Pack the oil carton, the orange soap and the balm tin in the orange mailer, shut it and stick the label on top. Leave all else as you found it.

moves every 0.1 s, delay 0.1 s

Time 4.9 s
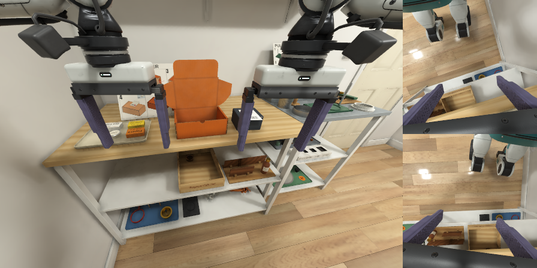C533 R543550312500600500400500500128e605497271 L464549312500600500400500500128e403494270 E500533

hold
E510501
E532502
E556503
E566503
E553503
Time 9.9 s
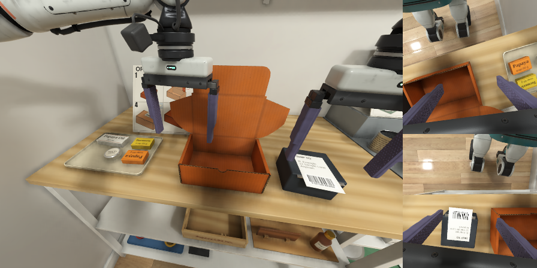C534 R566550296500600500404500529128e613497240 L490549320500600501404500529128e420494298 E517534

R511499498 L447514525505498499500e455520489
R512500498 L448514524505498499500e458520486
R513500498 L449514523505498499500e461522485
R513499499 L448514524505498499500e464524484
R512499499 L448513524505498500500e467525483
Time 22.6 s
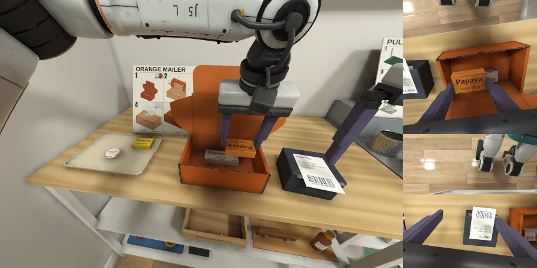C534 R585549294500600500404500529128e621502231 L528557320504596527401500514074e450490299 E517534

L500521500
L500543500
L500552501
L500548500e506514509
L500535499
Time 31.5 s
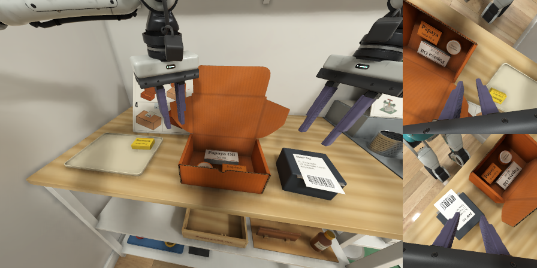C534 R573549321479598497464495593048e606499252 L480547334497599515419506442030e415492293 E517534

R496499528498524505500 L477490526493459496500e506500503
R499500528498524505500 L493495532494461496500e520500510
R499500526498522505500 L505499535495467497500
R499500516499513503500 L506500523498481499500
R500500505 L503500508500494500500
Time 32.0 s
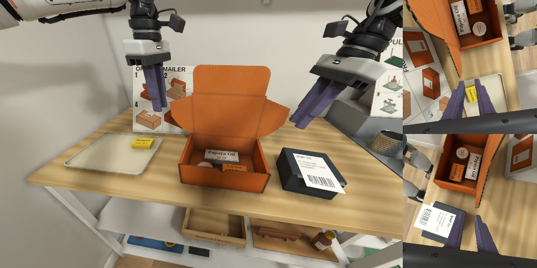C534 R571549336470595503510500600024e598502261 L471542349500600500481500402024e420492296 E517534

L501499500
R500500500
R500501501500500500500
R500500500
R495500500 L506500499
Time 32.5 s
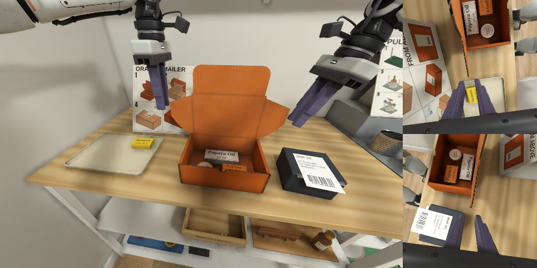C534 R571549337469595504513500599024e597503261 L471542351500600500486500401024e422492297 E517534

R487500502 L518500497
R481500503 L526500497
R480500503 L528500497
R484500503500500500493 L522500497500500500493
L511500498
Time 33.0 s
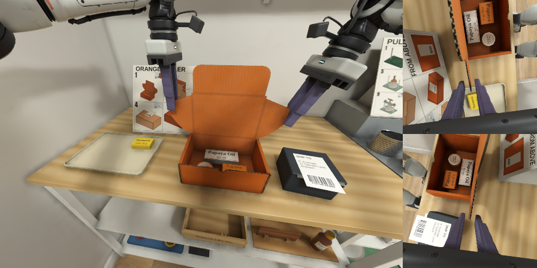C534 R564549338469595504513500599024e594502263 L481542349500600500486500401024e429492299 E517534

hold
L500500500500500500493
R500500500500500500493 L500500500500500500493
L500500500500500500495
R500500500500500500496 L500500500500500500496
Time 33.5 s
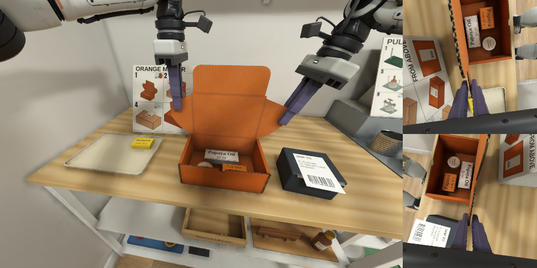C534 R562549338469595504513500599010e593502263 L484542349500600500486500401010e431492299 E517534

hold
R500500500500500500497 L500500500500500500497
hold
hold
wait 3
R499500496501510500500 L499500496500490500500
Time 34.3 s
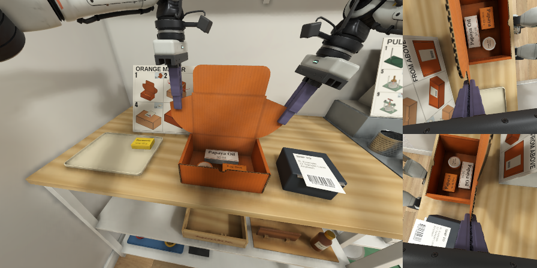C534 R562549338469595503513501599002e593502264 L484542349500600500486500401002e431492299 E517534

R498500490501521500500 L499500492500480500500
R495500486501528500500 L501500489500472500500e495491492
R493500485500532500500 L502500488500468500500e497489490
R491500485499533500500e506477473 L504500487499466500500e499490491
R489500486499534500500 L505500488499465500500e502491492
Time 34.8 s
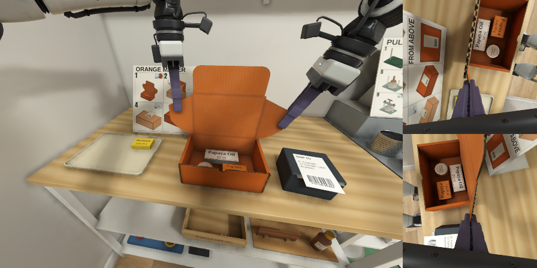C534 R560549333473595516551499586002e602496252 L484542345500600501525501403002e428488296 E517534

R487500488499534500500 L507500489499465500500e504491492
R485500490499534500500 L508500490499466500500e506493493
R484500492499534500500 L509500491499466500500e504497498
R484500493500534500500e478482496 L510500492499466500500e505498499
R484500496500532500500e478487501 L511500493499468500500e508496498
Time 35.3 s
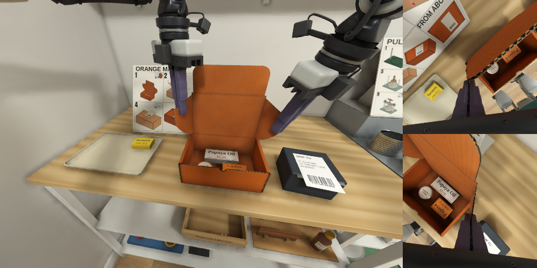C534 R552549327488595529593500538002e597482241 L488542339500600500579500438002e430484292 E517534

R485500498500529500500e478492507 L511500495500470500500e507500501
R487500500500525500500e479494507 L509500497500475500500e506501503
R490500500501519500500e481493504 L507501498501480500500e503499500
R495504497506511499500e495493494 L503503494506489499500e490496494
R498508493513504498500e509495484 L499507489513496498500e474496488
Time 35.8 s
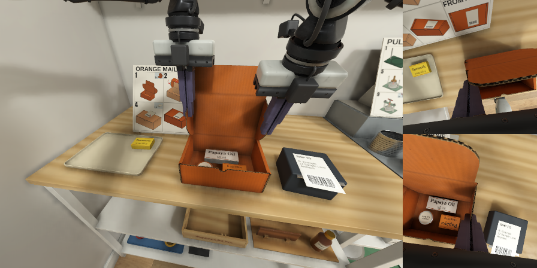C534 R545549325504595531599500488002e585477243 L493542336500600501599500485002e433483292 E517534

R500513490520501496500e516496478 L497512484520499497500e464497484
R500516488525500496500e512495478 L496515482525500497500e462502486
R499517489525501496500e497490482 L496517483525500497500e468504489
R499518492524501496500e481488492 L497518485524500496500e479504493
R499514494517501497500e480492500 L498515489518500497500e488504498
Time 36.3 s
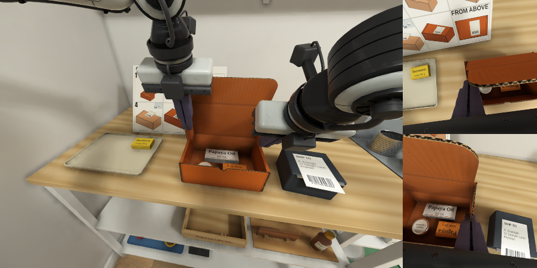C534 R544556321509575566599501485002e590474232 L493548328505592540599500488002e416483284 E517534

R499506497507501499500e488497503 L499507494e496503501
hold
R500500501
hold
L500501500500500500512
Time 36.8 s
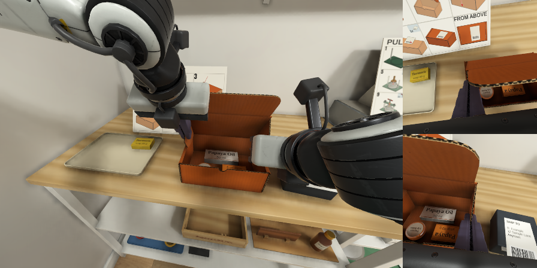C534 R544560319511563577599501485002e585472232 L492552325507584554599499488002e413484284 E517534

hold
hold
hold
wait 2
L498498489494500501500
L495494470484501503500
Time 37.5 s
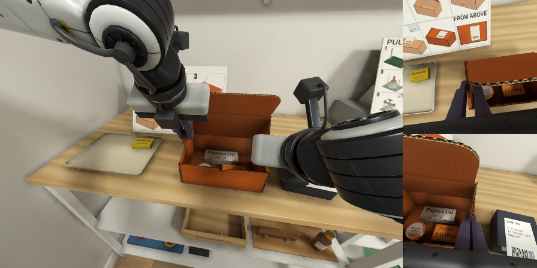C534 R544560319511563577599501485002e585472232 L492552325507585552599499488014e413484284 E517534

L482488470479502504500
L461482490480501503500
L457475510486509505512
L473469521494526508500
L490464526500539511525e506501506
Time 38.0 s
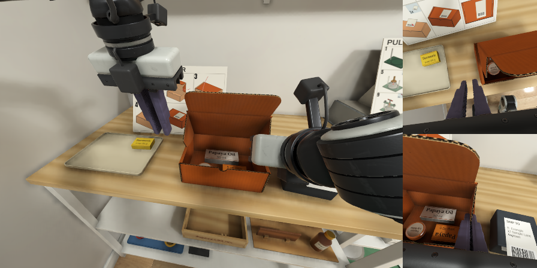C534 R544560319511563577599501485002e585472232 L478542319504597525597502475014e404490284 E517534

L498460529502543512500e517494507
L504461528502544511526e524493510
L510465526502544511500e528493511
L520472520502543511517e534491512
L533479512502543511500e539491511
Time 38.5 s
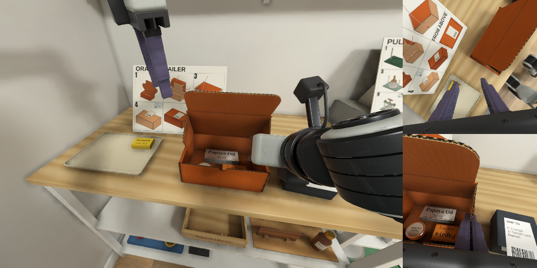C534 R544560319511563577599501485002e585471232 L479522333504597523546519413063e413488289 E517534

L544487506503540510511
L551493501502533508500
L557497496501522505500
L561500492501510502500
L550507484
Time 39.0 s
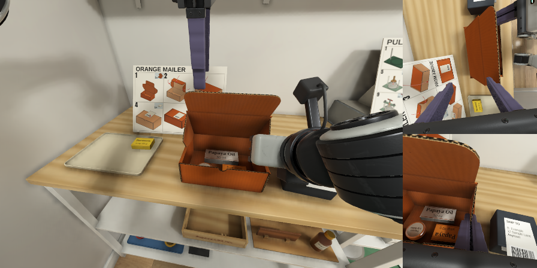C534 R544560319511563577599501485002e584472232 L506517334503597523487523404080e438484294 E517534

L528517474
L509523472499499499500e491499499
L500526478497499499500
L499529486496500500500
L499530493
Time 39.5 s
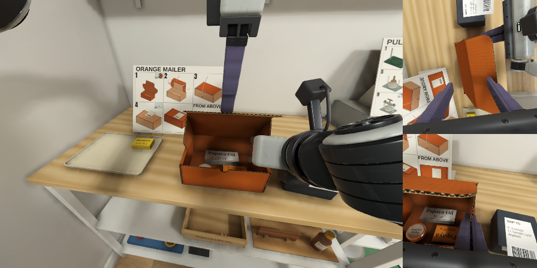C534 R544560319510562577599502485002e585472232 L517527323503598522487522403080e445484294 E517534

L500527498497500500500
L500523502497500500500
L500511502
L500495499501500500500
L499488497
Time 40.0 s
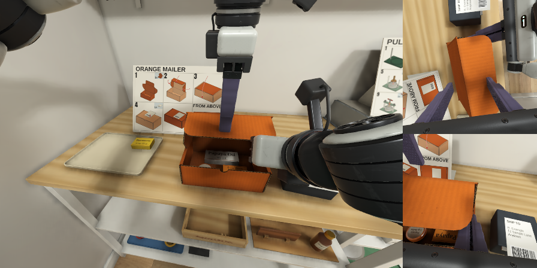C534 R544560319510563577599502485002e585472232 L517536322503598518486518403080e443488297 E517534

L499493498
hold
hold
R500500500500500499512
hold
hold
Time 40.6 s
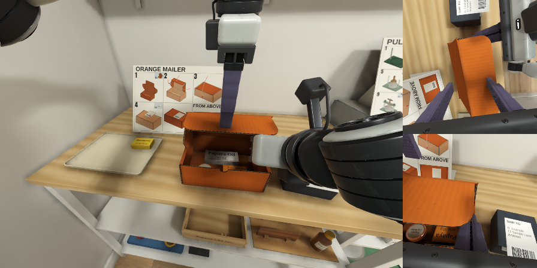C534 R543560319510563577599502486002e585472232 L517534321503598519486519403080e443487296 E517534

hold
R499499491494501500500e507501496
R498496475483500501500e525507492
R502493467477499503511e542518495
R525495477478498503500e555533497
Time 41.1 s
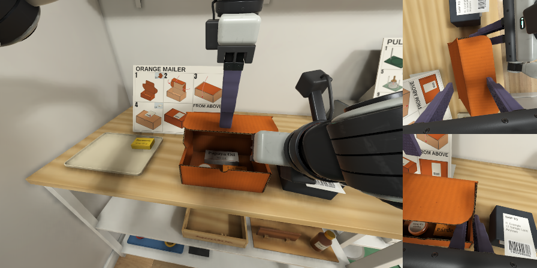C534 R543559314511571570599500485014e590473230 L517534321503598519486519403080e443487296 E517534

R546499493480498504507e556539494
R545504509483497512500e548541495
R533506522486496519504
R520509534488494525500
R512510540489493528504
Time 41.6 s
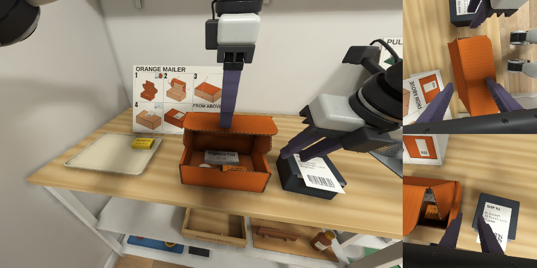C534 R561558313491591541598514489036e616493229 L516533321503598519486519403080e443487296 E517534

R509509542490494528500
R508507541492494527504
R504506536493495525500
R501505530493496523500
R495507528494496520500
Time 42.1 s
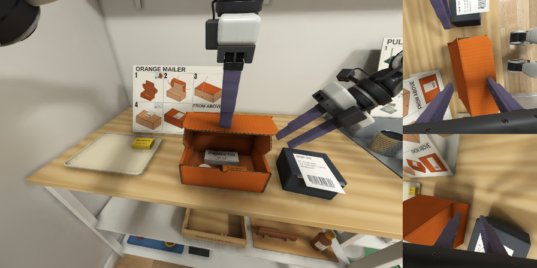C534 R565562334442579519580560493044e619515247 L516533321503598519486519403080e443487296 E517534

R479512527496497514500
R462515523498499508500
R450517516500500503500
R446516510e487501512
R447514506
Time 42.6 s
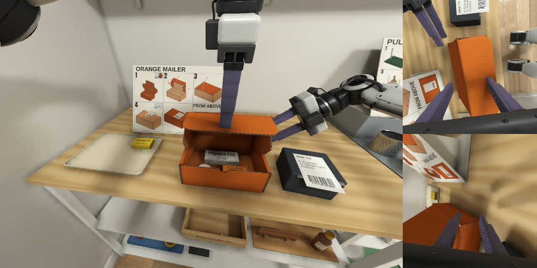C534 R550569346424564510564577491044e607527264 L516533321503598518486519403081e443487296 E517534

R451512503
R460509501
R471505499
R485502499
hold
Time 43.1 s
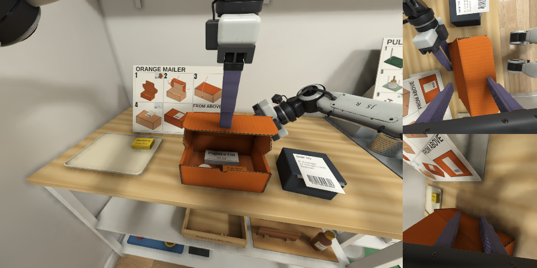C534 R526575347424565511564576491044e601527269 L516534321503598518486519403080e443487296 E517534

R499500500
hold
L501504500
L501516498500499500500
L501528495499498500500
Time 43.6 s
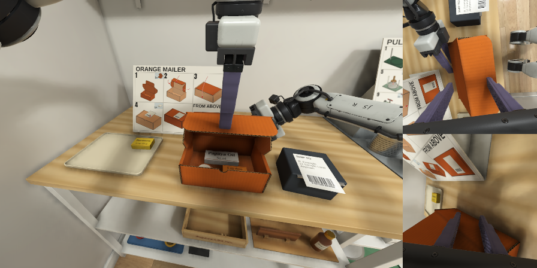C534 R525575347424564510564576492044e601527269 L517535321503598519486519403080e443487296 E517534

L501535496e495508506
L501537500499499500500e495509507
L501534504
L501530506498500500500
L501526504
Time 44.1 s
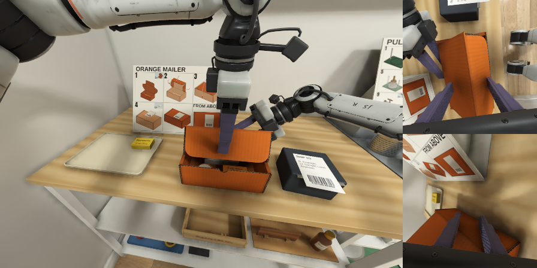C534 R525575347424565510564576491044e601527269 L517552320502599516488516402081e441491300 E517534

L500522500
L499516497506500499500
L499514495509500499511
L499513494500500500500
L499511492488500501514
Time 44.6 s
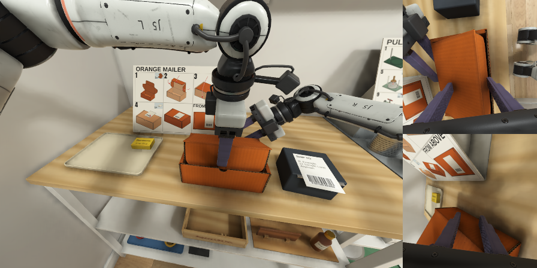C534 R525575347424564510564576492044e601527269 L517561319503597523488524404082e440493302 E517534

L499509492482500502500
L499508495482500503500
L499508496484500502500
L499508498487500502500
L499505499492500501500
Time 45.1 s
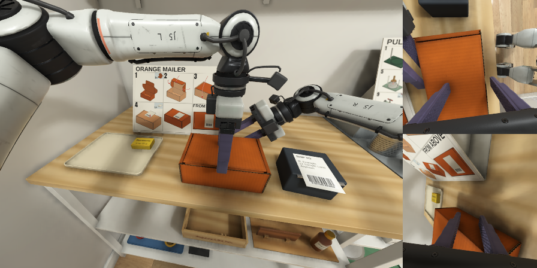C534 R525575347424565511564576491044e601527269 L516565317500600496488496401096e442500306 E517534

hold
hold
R522481499500500500492 L500486504499500500494e502494497
R544463497500500501486 L502471513499500498460e502491495
R554460490500503503500 L507471532500500491460e498498499
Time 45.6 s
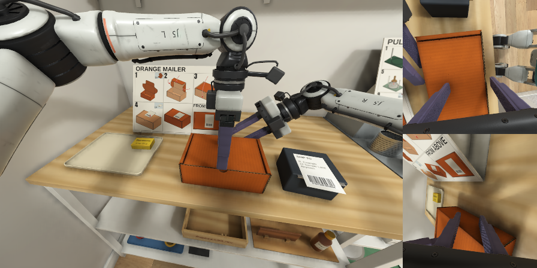C534 R532570347424564511564577491044e602526267 L517561318500600493488493401096e443501306 E517534

R553470481499506505500 L509482551502500486460
R552481471500510508500 L510488562503499484460
R550490462500514511500 L510489558503499485460
R548495456500516512500e546511427 L506493536503499491461
R545497453500516513500 L502498512
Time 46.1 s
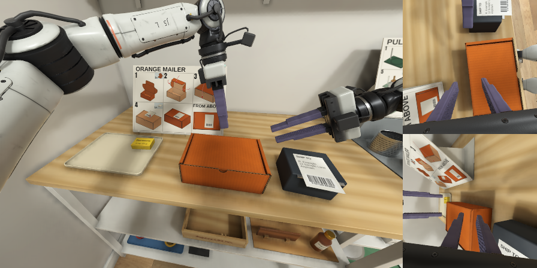C534 R560558332419553526550585481030e624525245 L521552345524597496488499401047e443505309 E517534

R541498450500516513500 L501499501501500499500
R537500447499515513500
R531502444499515513500
R527504442499515513500
R526506441500516513500
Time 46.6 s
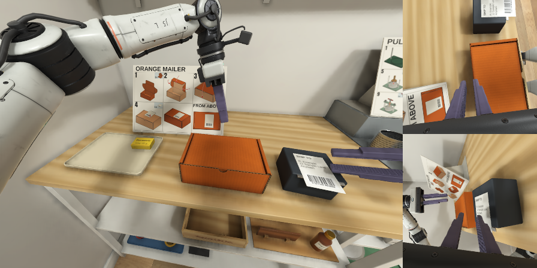C534 R581557303421533552520593470030e636536198 L521551347526597497488500401017e443505309 E517534

R522510446500515512500
R508522469499509508500e479514456
R495532493499503504500e494507490
R494524503
R498510501
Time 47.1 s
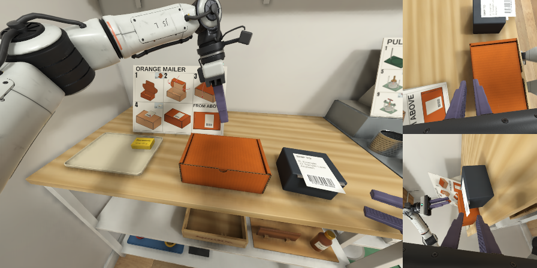C534 R586567286428522566499595468030e627545167 L521551347526597497488500401017e443505309 E517534

hold
hold
R493500507
R486500513
R484500515
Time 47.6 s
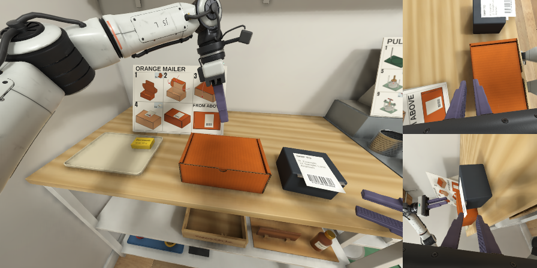C534 R584568288428522565499595468030e628545169 L521551347526597497488500401017e443505309 E517534

R484500515500501500500
R484500515
R485499514500500500484
R491493509
R498488504500501500470
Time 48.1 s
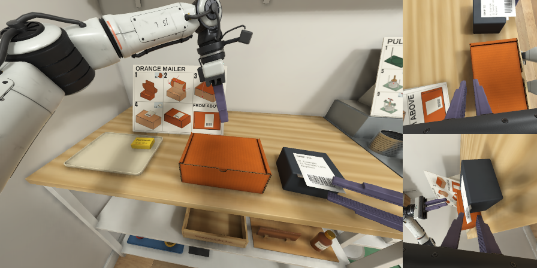C534 R575567296428522565499594467030e631543177 L521551347526597497488500401017e443505309 E517534

R501490501
hold
hold
hold
hold
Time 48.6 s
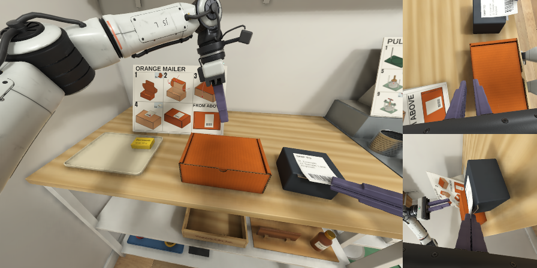C534 R575564296428522566498594467000e632542177 L521551347526597497488500401017e443505309 E517534

R496482497
R489465495500499499500
R472467502500498499500
R454477513501497499500
R442488520501497500500
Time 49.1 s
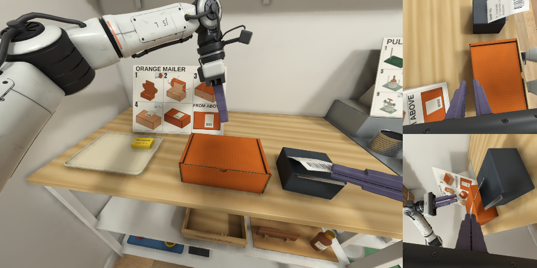C534 R567552297427522565500595468000e632541178 L521551347526597497488500401017e443505309 E517534

R438496523501497500500e511483555
R437499525502497500500e507476564
R436500525502497500500
R436500525501497500500
R442500524501497500500
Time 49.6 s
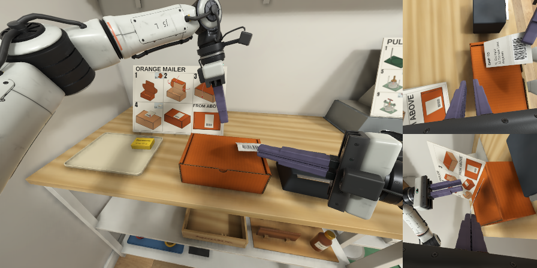C534 R532550310423521560502595470000e636530210 L521552347526597497488500401017e443505309 E517534

R465501515
hold
R501501501
hold
R500502501 L499502497
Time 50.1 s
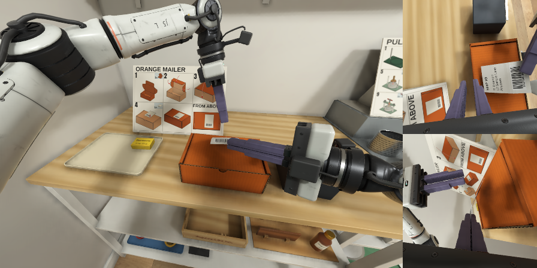C534 R519550315422521559503596471000e629517230 L521551347526597497488500401017e443505309 E517534

R500509502 L499507481500502500500
R501518503 L498513466500503500500
R500519501 L497518468500503500500
R500516499 L497520479
R500515497 L498519489e493503501
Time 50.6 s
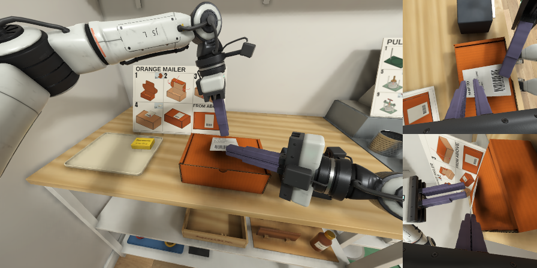C534 R519557315422521559503596471000e629522232 L520558335526597497484501401017e435506309 E517534

R500513497 L500516496
R500508498 L500514499
R500503499500500500512 L499515500
L500509500
hold
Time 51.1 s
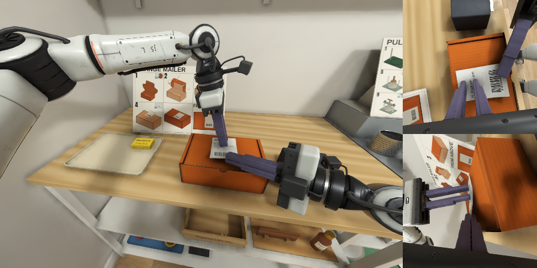C534 R519562315422521559503596471000e630525233 L520565333527596496484501401017e432508310 E517534

hold
hold
hold
hold
hold
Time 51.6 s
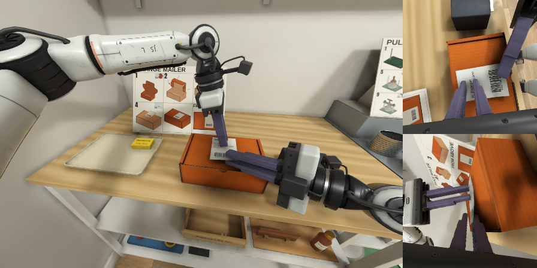C534 R519562315422520559503596471012e630525233 L520565333526596496484501401017e432508310 E517534

hold
hold
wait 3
R500501502
hold
hold
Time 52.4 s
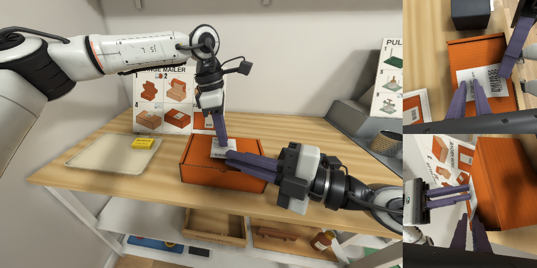C534 R519562314422520559503596471012e630525233 L520565333526596497484501401017e432508310 E517534

R514498491
R526493482500500500519 L500506500
R527486481499502499500 L499500500
R521482484498504497538 L499493499
R518479485498505497500 L497489485
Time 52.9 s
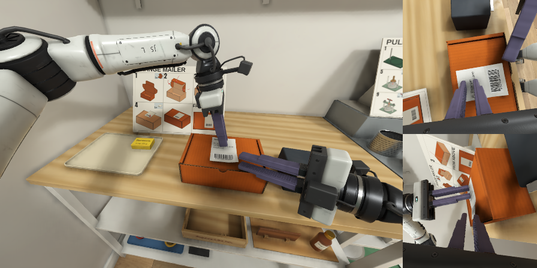C534 R528559308423521560503595470027e634528219 L520565333526597496484500401017e432508310 E517534

R519478485498505497500 L495492465
R520478485497505497520e498488461 L494500459
R521476484497505497500e499502459 L496510474
R521479485497505497500e500513465 L499516491
R512488492498503498500e500510482 L500512499
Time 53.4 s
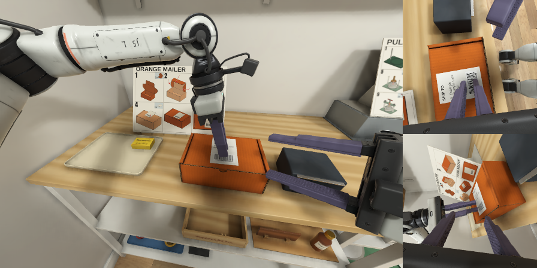C534 R539547300430528566505594466070e634520198 L518564319526597497484501401017e427506307 E517534

Re500503496
R500501501
hold
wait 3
R500499501
hold
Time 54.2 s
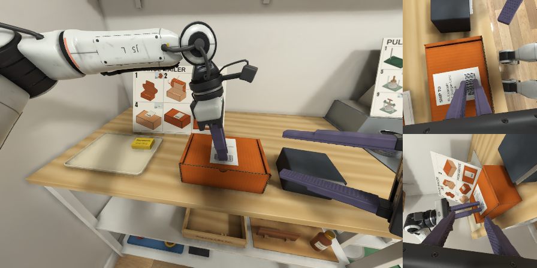C534 R542543298433531567506593464070e634522193 L518565319526596497484501401017e427506308 E517534

hold
R501500500 L492481502499500501513e497491495
L481458503499500501531e489484489
L466453505
R499500500 L452465507500500500540
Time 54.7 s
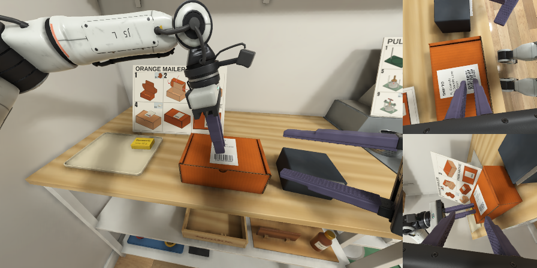C534 R542543297433531567506593464070e634523193 L514556319525597496484500401017e424503305 E517534

L445475509500500500540
L442480509500500500540
L441482509499500501540e464507483
L444483509499500501540e470506483
L466490505500500501523
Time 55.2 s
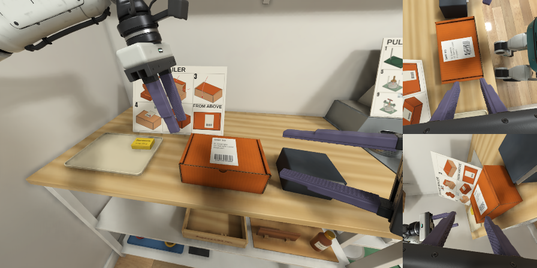C534 R542543297433531567506593464070e634522193 L485542323526596496485500401057e404505297 E517534

L488498502
hold
hold
hold
hold
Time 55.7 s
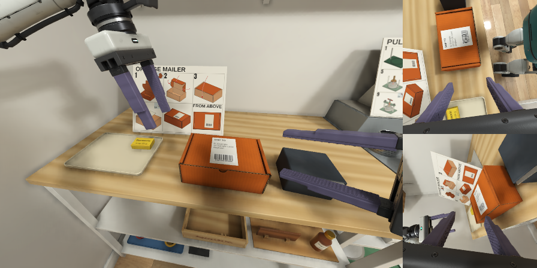C534 R542543298433531567506593464070e634522193 L476539325526597496485500401080e399506294 E517534

hold
hold
hold
hold
hold
